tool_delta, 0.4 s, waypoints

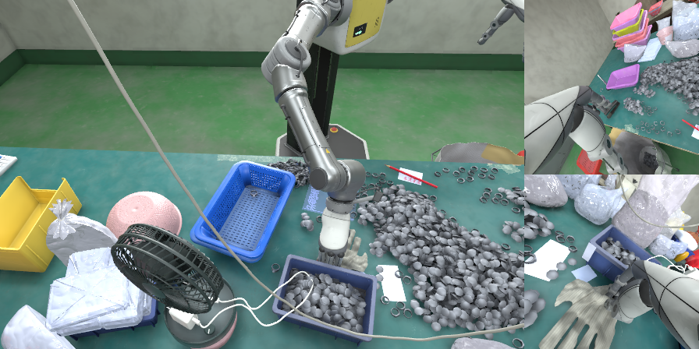R 166 791 432, 2 100 4, -31 5 -95, 0, tips 19 49 131, 23 64 136, 5 61 135, -11 58 131. L 636 437 851, 0 100 0, -65 0 76, 104, tips 9 10 133, 25 -112 135, 6 -113 135, -11 -113 131. Camera 1559, -2 73 68, 100 3 0

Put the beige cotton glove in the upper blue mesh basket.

R498494505525499501500t503529483i498475489m500489494r500499500 L502500500
